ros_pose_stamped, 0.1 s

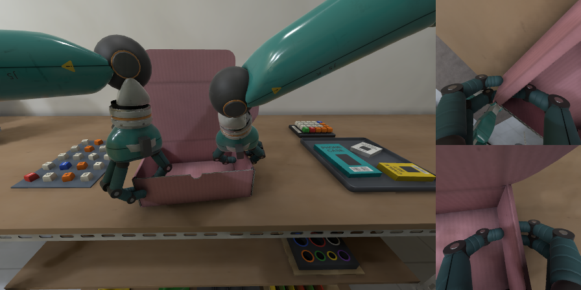R 571 -57 30, 51 -15 -85, 0 -99 17, 12, tips 0 -15 130, 12 14 130, -12 15 129. L 446 149 33, -6 7 -100, 73 -68 -9, 2, tips 0 8 123, 12 -16 131, -12 -8 128. Base. Head 0 28. Camera 198 0 275, 88 0 -47, 0 -100 0
right_pose: {position: {x: 0.5705, y: -0.0565, z: 0.0296}, orientation: {x: 0.962, y: 0.023, z: 0.261, w: 0.082}}
right_gripper: {position: 0.0125}
right_thumb: {thumb_x: 0.0000, thumb_y: -0.0154, thumb_z: 0.1298}
right_index: {index_x: 0.0115, index_y: 0.0138, index_z: 0.1295}
right_middle: {middle_x: -0.0115, middle_y: 0.0145, middle_z: 0.1294}
left_pose: {position: {x: 0.4458, y: 0.1493, z: 0.0330}, orientation: {x: -0.916, y: -0.400, z: 0.016, w: 0.043}}
left_gripper: {position: 0.0023}
left_thumb: {thumb_x: 0.0000, thumb_y: 0.0076, thumb_z: 0.1234}
left_index: {index_x: 0.0115, index_y: -0.0158, index_z: 0.1307}
left_middle: {middle_x: -0.0115, middle_y: -0.0078, middle_z: 0.1285}
base: {forward: 0.0000, left: 0.0000, turn_left: 0.000}
head: {pan: 0.002, tilt: 0.489}

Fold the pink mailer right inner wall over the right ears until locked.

right_pose: {position: {x: 0.5704, y: -0.0502, z: 0.0275}, orientation: {x: 0.962, y: 0.025, z: 0.255, w: 0.090}}
right_gripper: {position: 0.0000}
right_thumb: {thumb_x: 0.0000, thumb_y: -0.0114, thumb_z: 0.1278}
right_index: {index_x: 0.0115, index_y: 0.0118, index_z: 0.1295}
right_middle: {middle_x: -0.0115, middle_y: 0.0125, middle_z: 0.1294}
left_pose: {position: {x: 0.4448, y: 0.1491, z: 0.0271}, orientation: {x: -0.917, y: -0.397, z: 0.018, w: 0.042}}
left_gripper: {position: 0.0001}
left_thumb: {thumb_x: 0.0000, thumb_y: -0.0015, thumb_z: 0.1193}
left_index: {index_x: 0.0115, index_y: 0.0021, index_z: 0.1197}
left_middle: {middle_x: -0.0115, middle_y: -0.0009, middle_z: 0.1245}
base: {forward: -0.0001, left: 0.0000, turn_left: 0.000}
